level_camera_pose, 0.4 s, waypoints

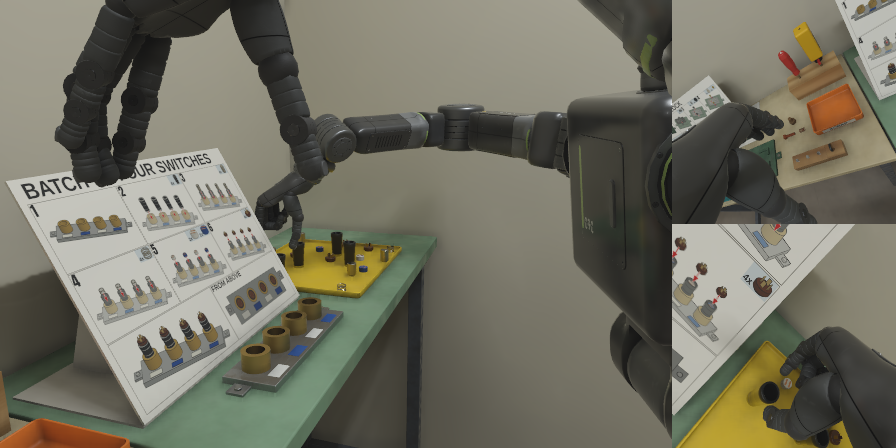R -114 260 1003, 0 100 -1, -99 0 17, 24, tips 15 20 124, 15 74 126, 6 43 74, -10 40 66, -21 39 60. L -73 32 315, 0 100 0, 99 0 -13, 96, tips 15 12 123, 21 -106 124, 4 -106 125, -13 -107 122, -28 -104 102. Base. Camera 343, 0 22 98, 100 2 0
R472565501500600499401500517024t500500500i500500500m500500500r500500500l500500500 L482508329500600500599500487096t500500500i500500500m500500500r500500500l500500500 B500500500

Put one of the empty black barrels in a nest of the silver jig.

R471573501500600499401500517024
